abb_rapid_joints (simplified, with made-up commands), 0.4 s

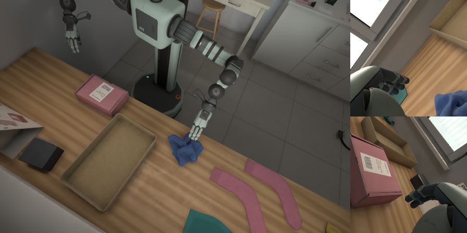R joints 156 84 38 133 47 -6 -76, 420 -236 927, 15 14 -98, 74 64 21, 69, tips 12 -2 105, 20 80 105, 5 81 105, -8 34 55. L joints 137 106 70 107 66 13 -84, 434 526 919, 24 4 -97, -96 -15 -25, 81, tips 12 9 104, 18 -88 105, 3 -88 105, -11 -88 103. Torso joints 626. Base. Camera 789 563 1664, -42 -17 -89, -57 81 11
T_ROB_R: MoveAbsJ [156.0,83.7,38.1,133.0,47.3,-5.6,-76.2], v10, fine, tool0;
T_ROB_R: g_MoveTo 69.4;
T_ROB_R: Set_thumb [12.2,-1.6,104.6];
T_ROB_R: Set_index [20.0,80.2,105.2];
T_ROB_R: Set_middle [5.2,80.6,105.4];
T_ROB_R: Set_ring [-8.5,33.5,55.1];
T_ROB_L: MoveAbsJ [137.0,105.8,69.5,107.3,66.4,13.2,-84.4], v10, fine, tool0;
T_ROB_L: g_MoveTo 80.6;
T_ROB_L: Set_thumb [12.3,9.0,103.5];
T_ROB_L: Set_index [17.5,-87.5,104.8];
T_ROB_L: Set_middle [3.1,-87.5,105.3];
T_ROB_L: Set_ring [-10.5,-87.9,102.6];
Set_torso [626.2];
Set_base [0.0,0.0,0.0];

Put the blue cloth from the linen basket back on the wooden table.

T_ROB_R: MoveAbsJ [155.9,83.6,38.0,132.9,47.2,-5.6,-76.2], v10, fine, tool0;
T_ROB_R: g_MoveTo 69.0;
T_ROB_R: Set_thumb [12.2,-1.2,104.6];
T_ROB_R: Set_index [19.9,79.8,105.2];
T_ROB_R: Set_middle [5.0,80.0,105.2];
T_ROB_R: Set_ring [-8.5,34.0,54.6];
T_ROB_L: MoveAbsJ [138.2,109.3,75.3,112.4,74.1,12.7,-82.1], v80, fine, tool0;
T_ROB_L: Set_thumb [12.5,9.2,103.5];
T_ROB_L: Set_index [17.5,-87.4,105.1];
T_ROB_L: Set_middle [3.2,-87.8,105.2];
T_ROB_L: Set_ring [-10.5,-88.1,102.5];
Set_base [-0.2,-0.1,0.0];
